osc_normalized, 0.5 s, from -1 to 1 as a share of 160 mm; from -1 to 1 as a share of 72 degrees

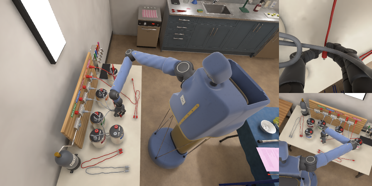R 576 -339 62, 0 1 -100, -93 -38 0, 9, tips 0 -19 176, 15 10 178, -15 15 178. Base. Camera 657 349 1460, -21 -53 -82, -95 29 6

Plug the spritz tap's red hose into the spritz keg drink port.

[0.002, 0.005, -0.146, 0.000, 0.000, 0.000, 1.00, 0.000, 0.000, 0.000, 0.000, 0.000, 0.000, 0.000, 0.000, 0.000, 0.000, 0.000, 0.000]
